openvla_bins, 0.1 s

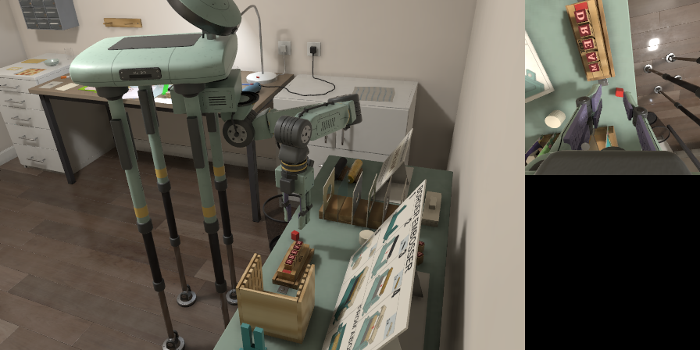R 88 110 1127, 7 87 50, -83 -23 51, 35. Base. Camera 760, -6 -86 -50

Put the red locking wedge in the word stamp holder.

128 133 137 129 133 132 75 128 128 128
